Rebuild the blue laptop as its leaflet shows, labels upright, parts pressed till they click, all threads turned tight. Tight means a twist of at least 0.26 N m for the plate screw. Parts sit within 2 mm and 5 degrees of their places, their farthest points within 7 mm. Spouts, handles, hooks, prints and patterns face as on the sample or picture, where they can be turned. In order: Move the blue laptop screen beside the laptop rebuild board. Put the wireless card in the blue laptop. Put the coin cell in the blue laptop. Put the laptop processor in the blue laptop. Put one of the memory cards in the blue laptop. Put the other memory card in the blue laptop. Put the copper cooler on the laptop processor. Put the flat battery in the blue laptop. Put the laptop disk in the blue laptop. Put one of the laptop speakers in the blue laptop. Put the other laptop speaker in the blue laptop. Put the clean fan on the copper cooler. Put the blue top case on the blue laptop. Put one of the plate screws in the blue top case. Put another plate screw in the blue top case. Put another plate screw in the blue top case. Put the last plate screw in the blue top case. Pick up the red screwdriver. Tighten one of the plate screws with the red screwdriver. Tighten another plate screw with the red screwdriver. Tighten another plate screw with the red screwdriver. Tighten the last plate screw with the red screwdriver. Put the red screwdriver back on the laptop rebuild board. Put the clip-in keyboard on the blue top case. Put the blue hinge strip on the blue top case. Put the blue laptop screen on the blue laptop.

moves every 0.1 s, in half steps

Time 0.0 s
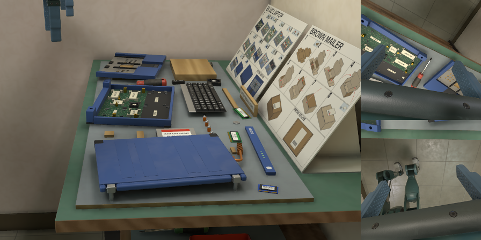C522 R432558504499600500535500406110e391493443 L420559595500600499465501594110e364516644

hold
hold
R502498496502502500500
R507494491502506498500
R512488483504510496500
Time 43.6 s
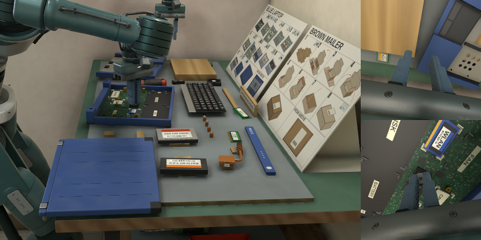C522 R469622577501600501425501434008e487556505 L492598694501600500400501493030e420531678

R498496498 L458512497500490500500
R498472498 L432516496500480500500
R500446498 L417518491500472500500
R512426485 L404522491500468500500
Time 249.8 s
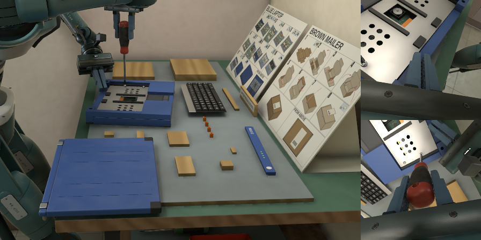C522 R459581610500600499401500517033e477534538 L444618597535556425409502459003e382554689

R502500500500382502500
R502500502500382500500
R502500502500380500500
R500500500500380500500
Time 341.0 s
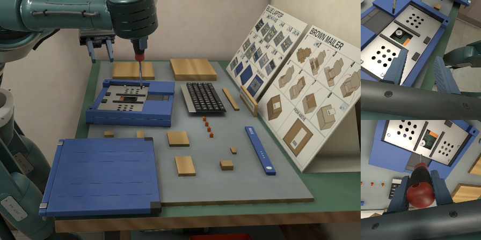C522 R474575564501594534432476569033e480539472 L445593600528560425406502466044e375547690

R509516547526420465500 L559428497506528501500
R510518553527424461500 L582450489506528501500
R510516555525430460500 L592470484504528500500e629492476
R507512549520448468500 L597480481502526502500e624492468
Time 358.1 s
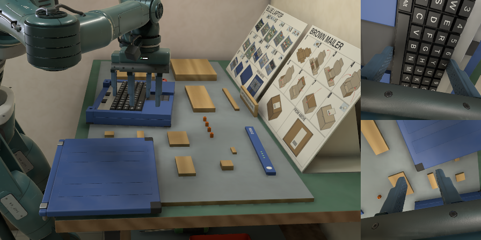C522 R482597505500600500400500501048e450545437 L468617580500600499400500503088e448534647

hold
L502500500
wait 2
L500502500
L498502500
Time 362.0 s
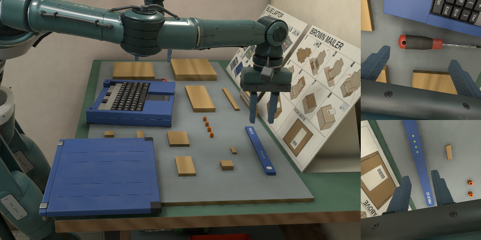C522 R552608512500600500400500495034e483549483 L482602632500600499400500503096e423529675

L528494596
L522496577
L516498556
L509500529
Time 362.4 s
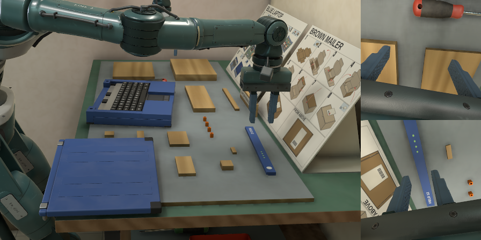C522 R552608512500600500400500495034e483549483 L486601649500600499400500503096e419530679

hold
L500500500
hold
R500502500
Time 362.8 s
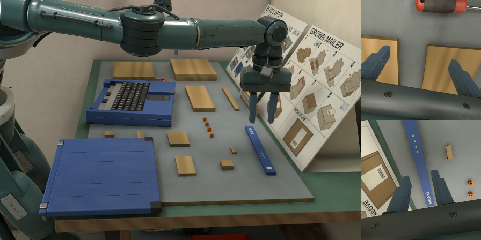C522 R552608512500600500400500495034e483549483 L486601650500600499400500503096e419531679

R500512502
R502526502500498500500
R502538502
R502542502
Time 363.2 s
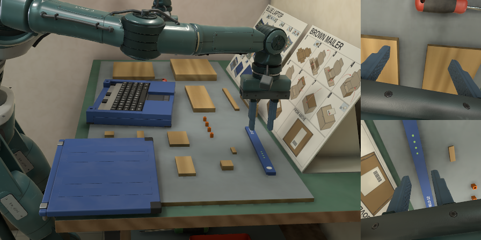C522 R552614512500600500400500494034e483551484 L486601650500600499400500503096e419530679

R500544500500500502500
R502544500
R500540500
R500532500
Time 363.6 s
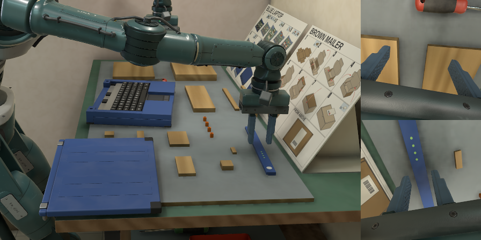C522 R553623512499600500400499494034e483555488 L487601650500600499400500503096e419530679

R500526500
R500518500
R500508500 L500500500
hold
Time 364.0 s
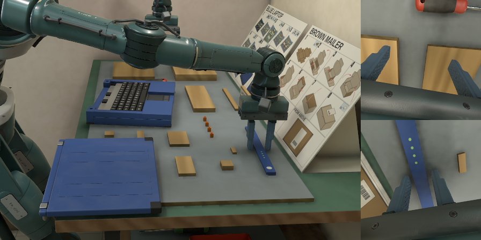C522 R553626513499600500400499494034e483557489 L487601650500600499400500503096e419530679

R500500500500500500476
hold
hold
hold
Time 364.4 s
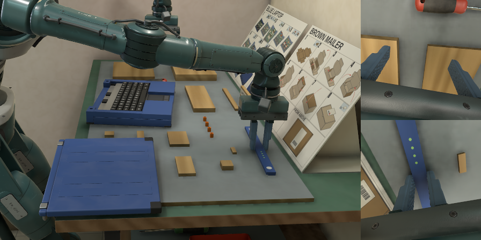C522 R553626513499600500400499494021e483557489 L486601650500600499400500503096e419530679

hold
hold
R500476500
R500450500
R500426500500496500500
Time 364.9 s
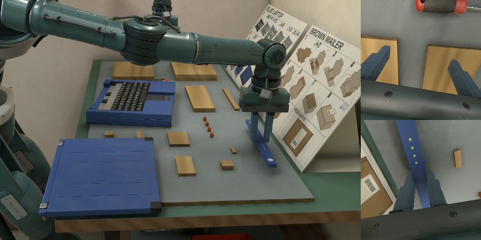C522 R553619512499600500400499493021e483555487 L487601650500600499400500503096e419530679

R493420505500490500500
R474432517500478500500
R450454533500464500500
R435476543500456500500
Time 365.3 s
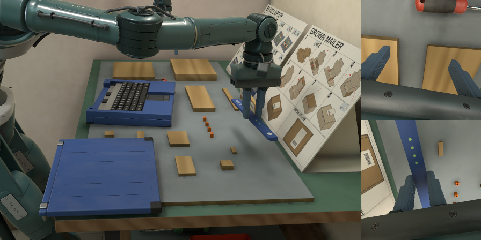C522 R545606517500600500403500474021e482549479 L487601650500600499400500503096e419530679

R430492547502452502500
R428502546502448502500
R433502545500448502500
R435500543500448502500
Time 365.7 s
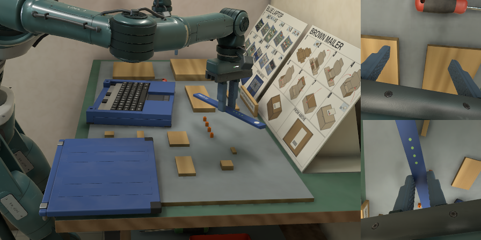C522 R531606527500600500420500440021e479550472 L486601650500600499400500503096e419530679

R439500541500448502500
R441502540500450500500
R441502540500450500500
R443500538500448502500
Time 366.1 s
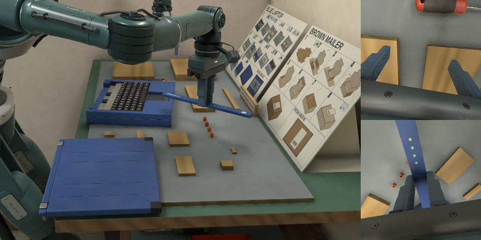C522 R518606535500600500448500414021e479550471 L486601650500600499400500503096e419530679

R446500536500448502500
R445500538502450500500
R446500536502450500500
R448500536500450500500
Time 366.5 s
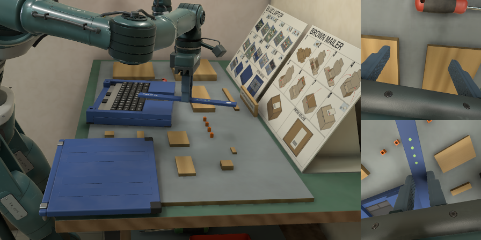C522 R506606543500600500484500401021e479551472 L486601650500600499400500503096e419530679

R448500536500450500500
R446498536500448500500
R446498534500448502500e508494519
R448500536500450502500
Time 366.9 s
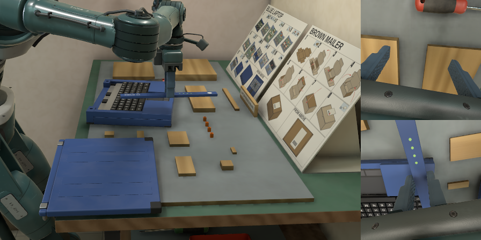C522 R494606550499600500522500403021e480550476 L487601650500600499400500503096e419530679

R448500536500450500500
R446500536500448500500
R446500536500448500500
R443500538500450500500
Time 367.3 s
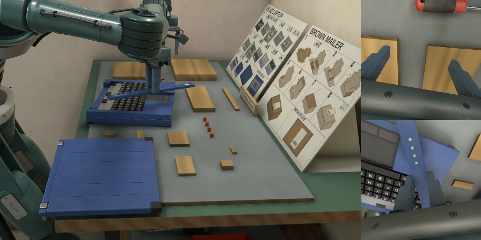C522 R482606558500600500557500418021e482550482 L486601650500600499400500503096e419530679

R443500538500450500500
R443500540500450500500
R441500540500450500500
R437500541500448500500
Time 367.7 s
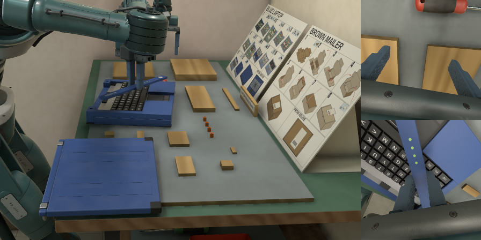C522 R470606566500600500584500445021e484551491 L487601650500600499400500503096e419530679

R435500543500448502500
R432500547500450502500
R430502547502452500500
R430510547502452500500
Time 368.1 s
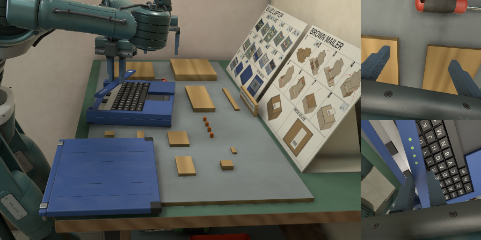C522 R455606576500600500598501480021e485551505 L487601650500600499400500503096e419530679

R437522541500458500500
R461538526500472500500
R487544511500484500500
R500528500
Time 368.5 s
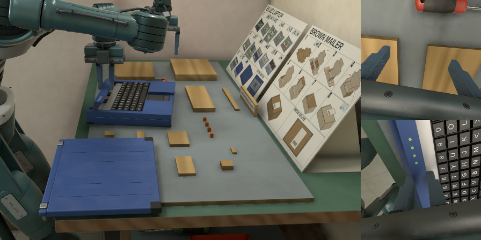C522 R448614580500600500600500499021e483555514 L487601650500600499400500503096e419530679

R500510500
hold
R500500500
hold
R504500498498500500500
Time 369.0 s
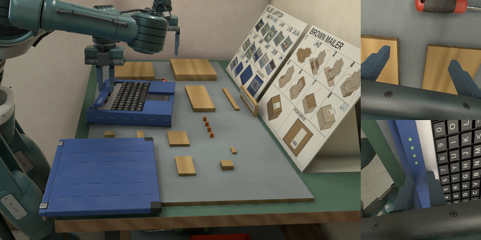C522 R448614580500600500600500499021e483556514 L487601650500600499400500503096e419530679

R506500499496502500500
R506504499494502499500
R502506500
R500508500498500500500
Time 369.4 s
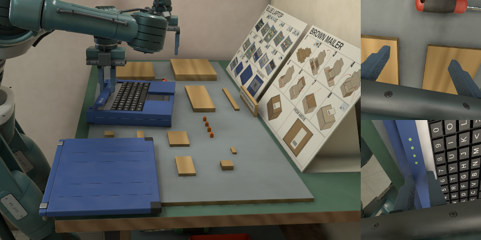C522 R449615580500600497600500498021e483556515 L486601650500600499400500503096e419530679

R500508502
R500506504
R500502504
R500502502502500500500
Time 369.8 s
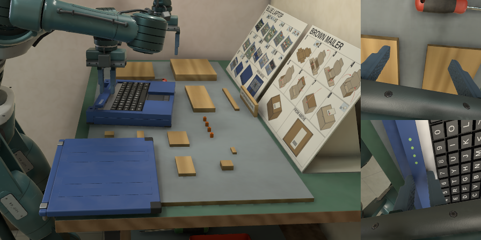C522 R449616581500600496600500498021e483556516 L486601650500600499400500503096e419530679

R500504500504500500500
R500504500504500500500
R500504500504500500500
hold
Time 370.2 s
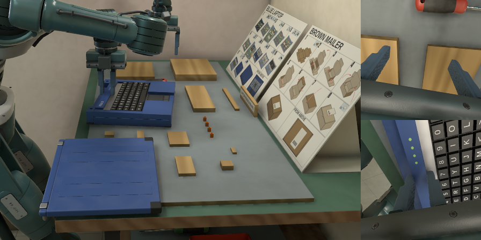C522 R449617581499600500600501498021e483557514 L486601650500600499400500503096e419530679

hold
hold
R498500498
R498502498
R498504500
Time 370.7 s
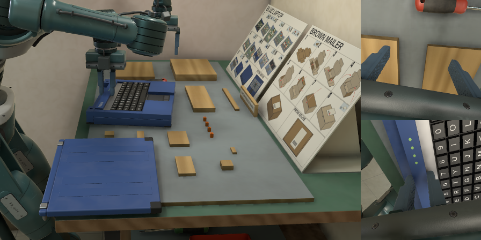C522 R448617581500600500600500498021e483557514 L486601650500600499400500503096e419530679

R500506500
R500508500
R500512500
R500516500
R500522498
R500528498
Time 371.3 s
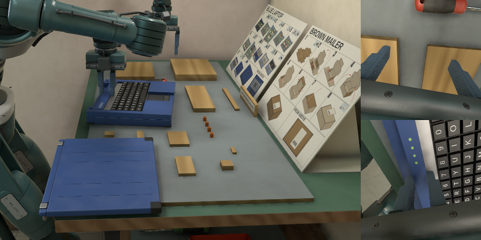C522 R448618581499600500600501498021e483557514 L486601650500600500400500503096e419530679

R500532498500500500500
hold
R498532500
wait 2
R498520498
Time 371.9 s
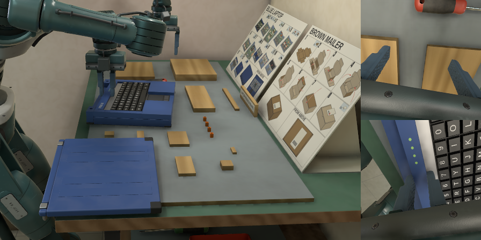C522 R449618581500600500600500498021e483558514 L486601650500600500400500503096e419530679

R498508498
R498502498
R498498498
hold
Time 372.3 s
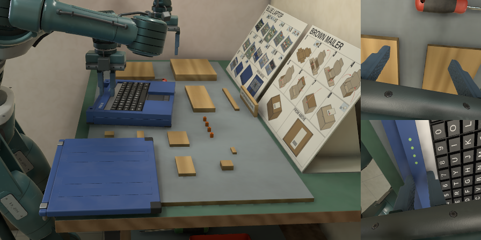C522 R449618581500600500600500498021e483557514 L487601650500600499400500503096e419530679

hold
R498498498500500500510
R498500498
hold
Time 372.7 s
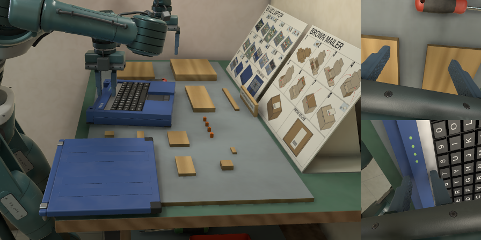C522 R448618580500600500600500498031e483557514 L486601650500600499400500503096e419530679

R502498502
R500478502500502502500
R502458496500504502539
R521448476500514502500
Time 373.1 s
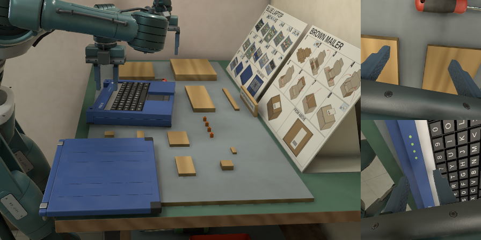C522 R449612580499600500600501495044e484555513 L486601650500600499400500503096e419530679

R541452454500526502500 L500500496500500500474
R557470436500534504500 L499502474500494500500
R565490425500538504500 L498502449500484500500
R569500421502542504500 L496504425500474502500
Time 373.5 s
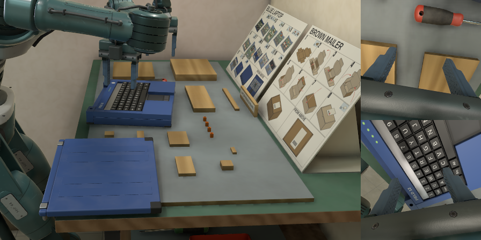C522 R462606566497600501595503470070e485551496 L486602643500600499400500495073e421530677

R569502421501544506500 L494504409502468502500e540486468
R571502423501546506500 L493506401502462502500
R571500423502548504500 L493504401500456504500
R569500425502550504500 L493506401498454504500
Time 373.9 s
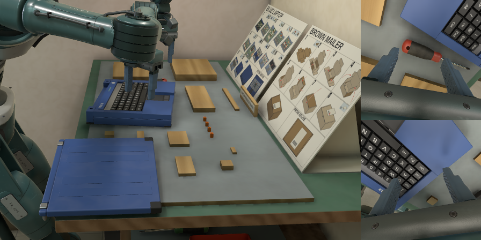C522 R477606550494600504579507439070e480551475 L485603622497600499406497466070e430528670

R571500423502550504500 L493506401498452504500
R571500423504550504500 L493506399500450504500
R571500425504552502500 L493504399500448504500
R571500425504552502500 L495504399498448502500e543494440
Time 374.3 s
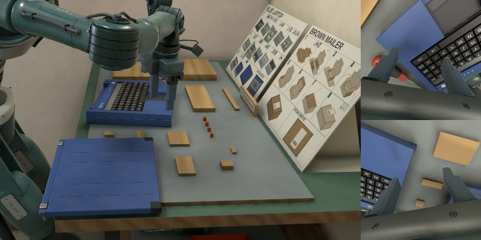C522 R492606534493599509550511414070e472550459 L484604600495600497425494434070e440528659

R571502423504550502500 L495506401496448502500e539496440
R571502423504548502500 L495506401498450504500e538496434
R571500423504546502500 L493506399498450504500
R573498426504544500500 L495504399498452502500
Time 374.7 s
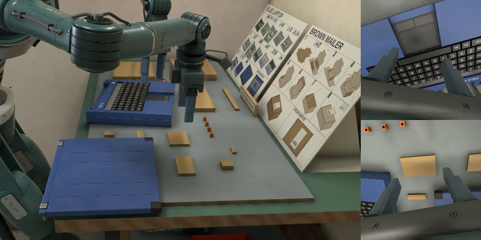C522 R508607517495599514516515402070e466549451 L483605578494600493454491412070e448527645

R571500425504540500500 L495506401496456502500
R569504427504536500500 L495508403496460502500
R564508433502532498500 L494512407498464500500
R546520453502524498500 L495522433498474500500
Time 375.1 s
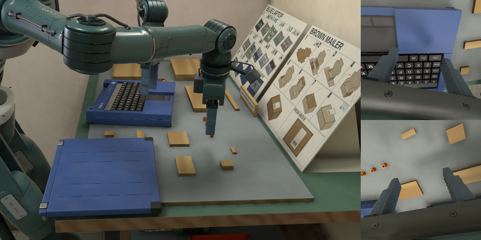C522 R522608503499598517491517402070e463549448 L482607558496599490480489403070e454529630

R523528474502516498500 L498528464498482500500
R509520493 L501522488
hold
L500500500
hold
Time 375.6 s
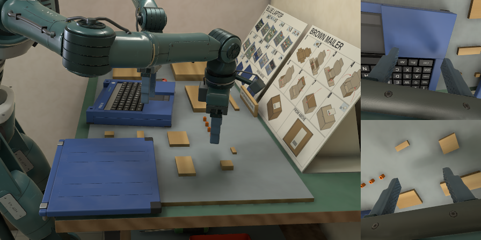C522 R524611501500598518486518403070e463550448 L482611555496599489486489402070e455531625

B500500499
B496498491
B488494475
B479490458
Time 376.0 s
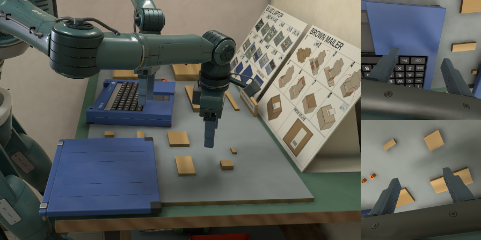C522 R519611492501598518482518403070e458550444 L480611548496599489481488403070e455531622

R496500496500500500500 B472488445
B468486436
B466486433
B467486435
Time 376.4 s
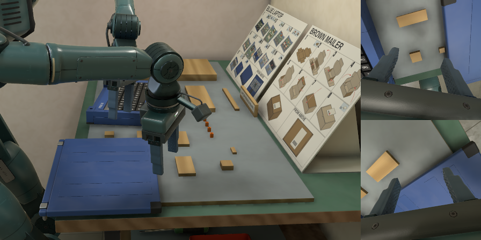C522 R492612458504598517464518408070e425550424 L464610521494599490463489408070e455531599

B472488443
B478491455
R502500502 B486494472
B495498489
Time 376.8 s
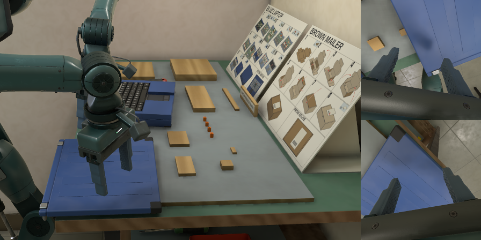C522 R473611440507598517453518413070e398550412 L452610506493599491452489413070e452531582

hold
hold
hold
hold
